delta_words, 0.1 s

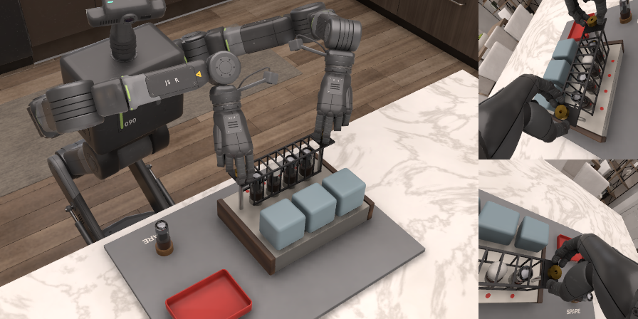R -1 888 940, 1 100 0, 22 0 -97, 30, tips 15 24 124, 24 69 125, 6 69 125, -10 40 64, -21 39 59. L 190 887 1069, 0 100 1, 19 -1 98, 31, tips 15 -24 124, 24 -69 126, 7 -70 125, -9 -40 64, -22 -40 57. Base. Camera 1076, 0 67 74, 100 1 0

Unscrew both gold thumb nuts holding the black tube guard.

R down 1 cw 29 tipleft 1 close 9t500505500i500496500m501496500r500500502l500500500 L down 2 near 1 tipnear 1 cw 29 close 10t500495500i500506500m500505500r499500502l501501503 B500500500
